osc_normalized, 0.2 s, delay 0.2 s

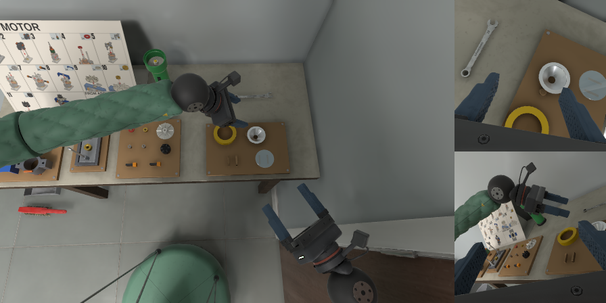R 411 -341 236, 82 57 -7, 49 -76 -43, 110. L 677 -235 120, 20 -59 -78, -95 -31 -1, 72. Camera 332 -200 789, 31 -1 -95, 5 -100 2

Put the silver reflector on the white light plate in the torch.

[0.000, 0.000, 0.000, 0.000, 0.000, 0.000, -1.00, -0.057, -0.101, -0.129, -0.095, -0.024, 0.009, -0.32]
